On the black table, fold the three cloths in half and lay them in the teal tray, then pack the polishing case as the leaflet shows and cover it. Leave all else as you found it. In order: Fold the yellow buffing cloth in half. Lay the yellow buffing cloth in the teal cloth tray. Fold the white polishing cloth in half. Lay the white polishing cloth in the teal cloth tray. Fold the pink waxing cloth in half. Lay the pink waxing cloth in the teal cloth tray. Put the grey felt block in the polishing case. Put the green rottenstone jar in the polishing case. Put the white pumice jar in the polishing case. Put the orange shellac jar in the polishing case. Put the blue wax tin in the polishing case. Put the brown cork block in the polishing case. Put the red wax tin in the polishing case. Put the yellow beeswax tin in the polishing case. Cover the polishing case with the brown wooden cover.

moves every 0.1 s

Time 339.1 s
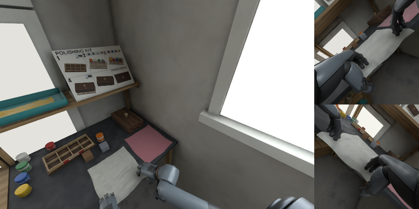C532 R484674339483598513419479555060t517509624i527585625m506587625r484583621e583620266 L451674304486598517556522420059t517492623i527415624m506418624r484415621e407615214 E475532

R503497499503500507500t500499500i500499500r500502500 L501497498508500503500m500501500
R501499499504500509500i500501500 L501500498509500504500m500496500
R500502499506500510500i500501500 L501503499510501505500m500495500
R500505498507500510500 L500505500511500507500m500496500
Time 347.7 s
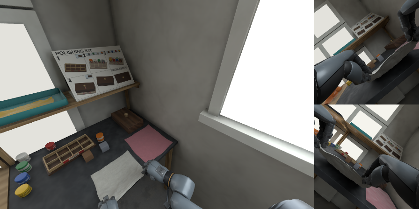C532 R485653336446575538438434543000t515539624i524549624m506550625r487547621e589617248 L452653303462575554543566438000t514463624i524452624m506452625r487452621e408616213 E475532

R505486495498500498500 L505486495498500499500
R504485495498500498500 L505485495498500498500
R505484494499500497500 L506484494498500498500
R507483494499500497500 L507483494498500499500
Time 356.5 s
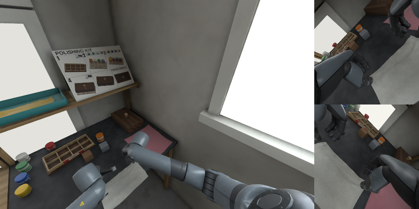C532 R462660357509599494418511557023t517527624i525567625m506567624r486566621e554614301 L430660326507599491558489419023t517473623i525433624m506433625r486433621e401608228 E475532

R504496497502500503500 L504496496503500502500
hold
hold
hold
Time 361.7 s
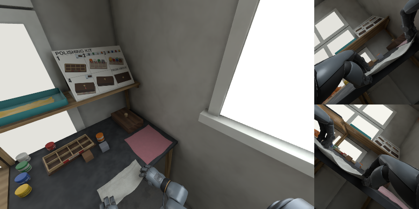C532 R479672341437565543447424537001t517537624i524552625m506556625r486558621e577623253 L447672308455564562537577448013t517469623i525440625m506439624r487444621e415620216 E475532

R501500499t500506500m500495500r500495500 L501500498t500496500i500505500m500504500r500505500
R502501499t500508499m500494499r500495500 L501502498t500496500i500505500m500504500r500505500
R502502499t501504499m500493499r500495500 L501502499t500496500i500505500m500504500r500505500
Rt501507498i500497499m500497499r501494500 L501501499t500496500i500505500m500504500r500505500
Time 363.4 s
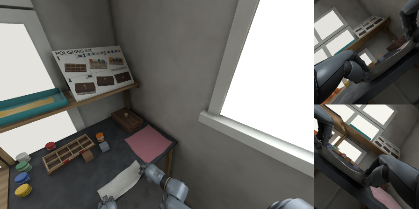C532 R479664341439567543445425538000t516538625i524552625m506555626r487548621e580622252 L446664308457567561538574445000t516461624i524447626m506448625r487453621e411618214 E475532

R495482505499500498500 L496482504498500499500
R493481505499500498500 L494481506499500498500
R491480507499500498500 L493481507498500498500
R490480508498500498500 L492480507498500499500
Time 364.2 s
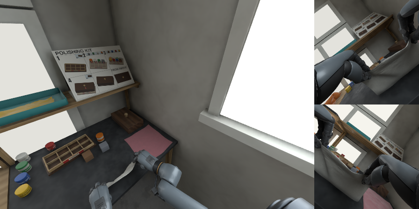C532 R471647348443572540441431541000t516538625i524551625m506555626r487548621e579622259 L440647314461573556542569441000t516461624i524447626m506448625r487453621e403613214 E475532

R491478509499500498500 L490479511498500499500e490492506
R493478509499500498500 L491478511e492493505
R496478507 L493477510e494494504
R499477505 L495477509e495494505
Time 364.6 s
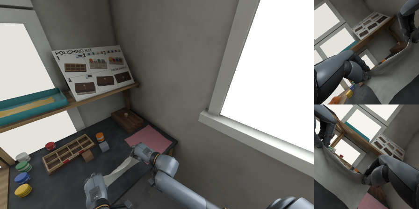C532 R468638351445574539439433542000t516538625i524551625m506555626r487548621e578622265 L436638319461574555542567440000t516461624i524447626m506448625r487453621e400609216 E475532

R501476504500501500500 L496477508500500500500e495494505
R501476504 L496477508500501500500e494494505
R502477504500502500500 L496476509
R502478505500502500500 L496477509500502500500
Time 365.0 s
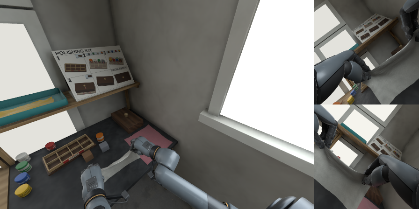C532 R469628353446574540440433543000t516538625i524551625m506555626r487548621e579621268 L435628323462574556542567439000t516461624i524447626m506448625r487453621e398607218 E475532

R502477505500503500500 L497477509500503500500
R502477505501503500500 L498477509501503500500
R502478504501503500500 L498478509501503500500e493491507
R503479505501504501500 L498479509501504500500
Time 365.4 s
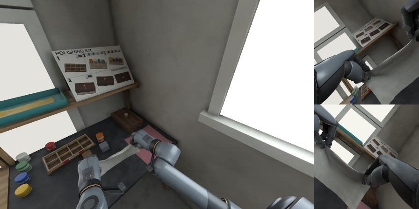C532 R470618355447573543442432545000t516538625i524551625m506555626r487548621e578621270 L434618327465573558539568437000t516461624i524447626m506448625r487453621e395604221 E475532

R503478505501504501500 L499478510501504500500
R502479505501504500500 L499479509501504500500
R502480504501504500500 L500480508501504501500
R503481505501505501500 L500481508501504501500
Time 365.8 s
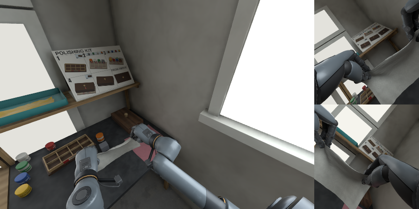C532 R471609357450573547445431548000t516538625i524551625m506555626r487548621e575622270 L434610330468573561534569436000t516461624i524447626m506448625r487453621e392601223 E475532

R503482505501505501500 L500482508501504500500
R502483504501504501500 L500482507502504500500e494491505
R502484504501503501500 L501484506501504501500e494490505
R502484504501504501500 L501485506501504501500
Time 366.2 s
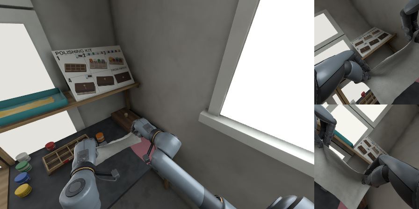C532 R472602359451571551450430550000t516538625i524551625m506555626r487548621e571624271 L434602334471571564530570435000t516461624i524447626m506448625r487453621e390597225 E475532

R502485503501504501500 L502486506501503500500
R502488502501503501500 L502487505502503500500
R502493502 L501492503
hold
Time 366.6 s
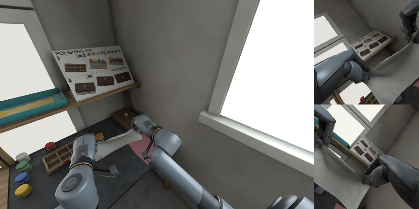C532 R473598360452570553452429551000t516538625i524551625m506555626r487548621e568624271 L435598336474570566528571436000t516461624i524447626m506448625r487453621e389596226 E475532

R500500500
hold
hold
hold
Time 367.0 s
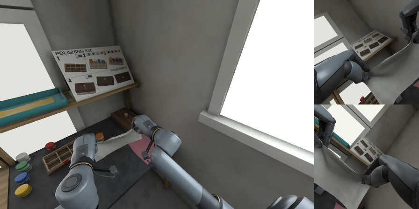C532 R473598360452570553452428551000t516538625i524551625m506555626r487548621e568624271 L435598336474570566528571436000t516461624i524447626m506448625r487453621e389596226 E475532

hold
hold
hold
hold
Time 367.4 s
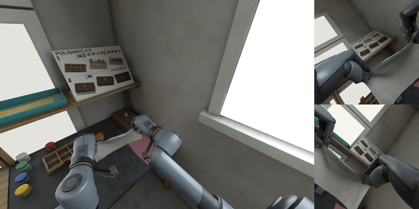C532 R473598360452570553452429551000t516538625i524551625m506555626r487548621e568624271 L435598336474570566528571436000t516461624i524447626m506448625r487453621e389596226 E475532

hold
hold
R501492502500501500500 L500492503500501500500
R501484503500503500500 L499483507500503500500
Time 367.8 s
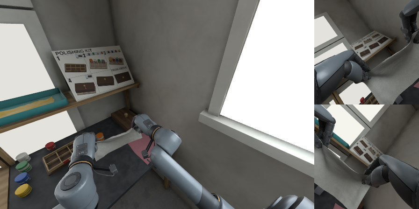C532 R473596361453570554453428552000t516538625i524551625m506555626r487548621e568624272 L435596336474570567527571435000t516461624i524447626m506448625r487453621e389595226 E475532

R502478504501504500500 L499478509500503501500
R502476505501504500500 L498476510501503501500e494487509
R502473506501504501500 L498473511501504500500
R502471506501504501500 L499470512501505500500
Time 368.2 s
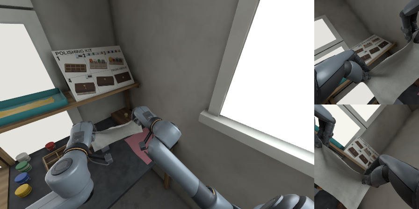C532 R474585363455569557457428553000t516538625i524551625m506555626r487548621e563624277 L434585341478569568523572434000t516461624i524447626m506448625r487453621e387590230 E475532

R503469506501505500500 L499469513501505500500
R503468506501505500500e487494523 L499468514502505500500e495484511
R503467507501505501500e487493524 L498466514502505501500
R503467507501506501500 L499466514501505501500
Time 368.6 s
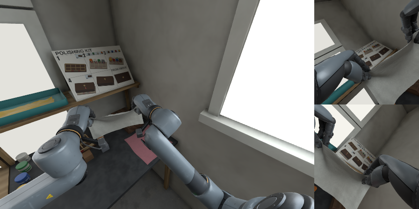C532 R476571366459568561461426555000t516538625i524551625m506555626r487548621e558622286 L434571347482568571517573434000t516461624i524448625m506448625r487453621e385583234 E475532

R502466507501506501500 L499466514501505500500
R502466507501506501500 L499466514502506500500
R502467506501505500500 L499466514502506500500
R502468506501505500500 L499467514501505500500e497479511
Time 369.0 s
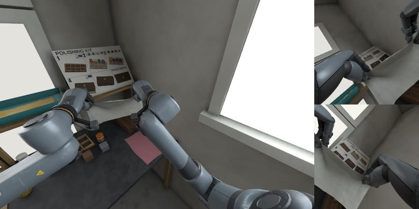C532 R477557369464567565466425558000t516538625i524551625m506555626r487548621e550617297 L434557353488567574512575434000t516461624i524448625m506448625r487453621e384577239 E475532

R503469506501505501500 L499469513501505501500
R503471506501505501500 L500470512502505501500
R502473505502505501500 L500472511502504500500
R501474505502504501500 L499474511501504500500
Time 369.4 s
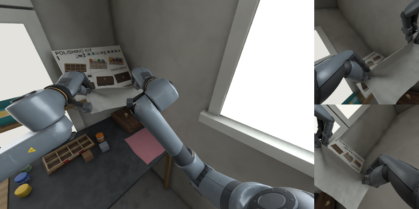C532 R478544371468565569472424558000t516538625i524551625m506555626r487548621e543610305 L434544359493565575506576435000t516461624i524448625m506448625r487453621e384569244 E475532

R501477505501503500500 L499478510501504500500
R502481504501503500500 L500481508501503500500
R502489502 L500489504
hold
